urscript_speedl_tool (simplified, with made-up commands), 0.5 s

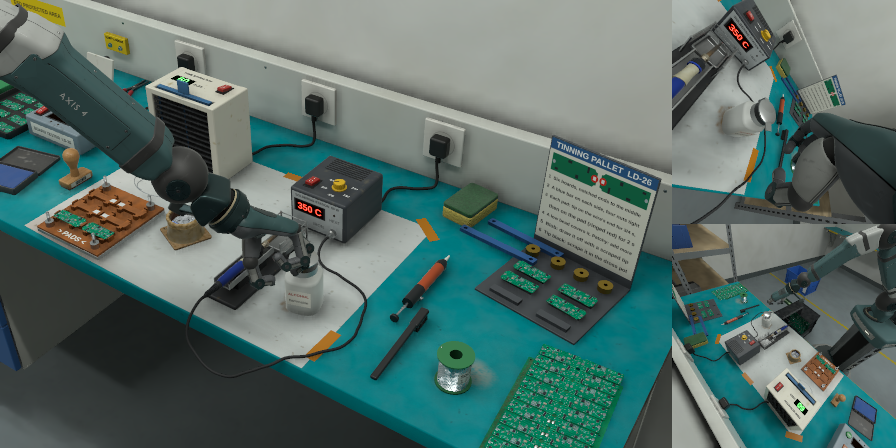R -74 801 934, 21 93 -30, 85 -2 52, 14, tips 17 27 107, 18 68 108, 6 44 74. Base. Camera 917, 0 60 80, 100 0 0

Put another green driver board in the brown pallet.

speedl(in_tool([-0.174, 0.128, 0.068, 0.01, -0.18, -0.05]), a=5)
rq_move(217)
set_thumb([0.000, 0.000, 0.000])
set_index([0.000, 0.000, 0.000])
set_middle([0.000, 0.000, 0.000])
set_base([0.000, 0.000, 0.000])
